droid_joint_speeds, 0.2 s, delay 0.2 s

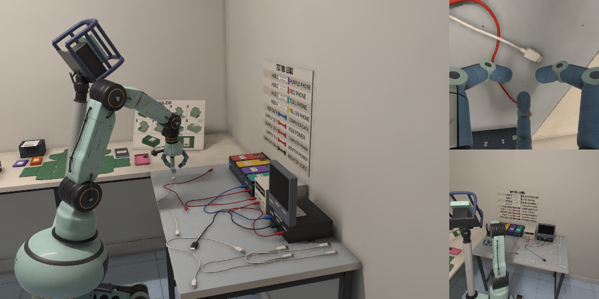R joints -37 4 109 1 46 -41, 361 297 61, 6 23 -97, 24 94 24, 32, tips 0 -24 133, 21 12 133, -21 12 133. Torso joints 74. Base. Camera 170 -1496 710, 22 93 -30, 97 -24 -2

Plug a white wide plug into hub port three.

[0.00, 0.00, 0.00, 0.00, 0.00, 0.00, 0.77, 0.000, 0.008, 0.005, 0.000, 0.000, 0.000, 0.000, 0.000, 0.000, 0.000, 0.000, 0.000, 0.00]
